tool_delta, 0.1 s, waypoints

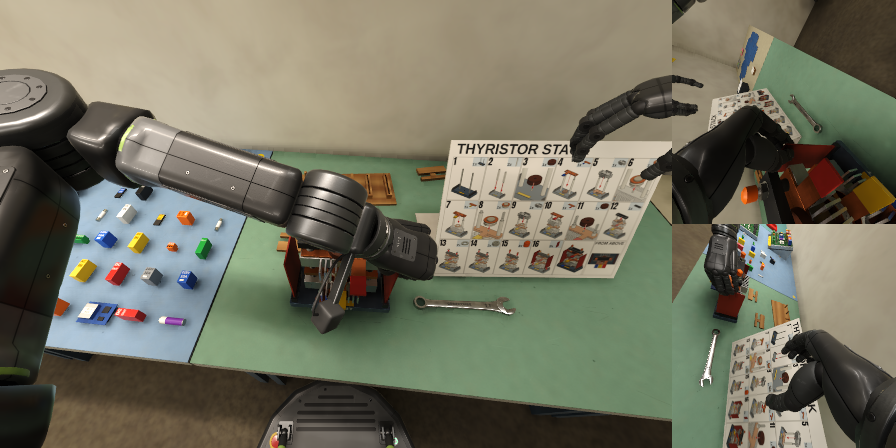R 398 243 303, 0 100 0, -87 0 50, 70, tips 15 4 124, 21 89 125, 4 89 126, -12 89 122, -27 91 108. L 104 394 214, 7 92 37, -98 -1 21, 0, tips 16 -38 124, 22 -52 126, 4 -51 124, -12 -48 122, -27 -49 109. Base. Head 0 48. Camera 561, 0 79 62, 100 0 0

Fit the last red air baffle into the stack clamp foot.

R500500501500501499499t500500500i500500500m500500500r500500500l500500500 L498499502500501500500t500484494i498511495m500502499r500503499l500499500 B500500500 E501500
